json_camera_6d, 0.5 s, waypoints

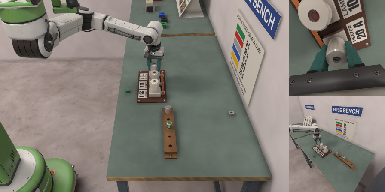R 54 -152 1410, 4 76 65, -97 -13 20, 41. Base. Camera 871, -4 -76 -65
{"arm": {"position": [0.054, -0.152, 1.410], "rotation": [-0.237, 0.640, -0.731, -0.971, -0.129, 0.202], "gripper": 0.041}, "base": [0.000, 0.000, 0.000]}

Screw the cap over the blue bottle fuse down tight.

{"arm": {"position": [0.055, -0.151, 1.408], "rotation": [-0.946, 0.238, -0.222, -0.323, -0.610, 0.723], "gripper": 0.056}, "base": [0.000, 0.000, 0.000]}
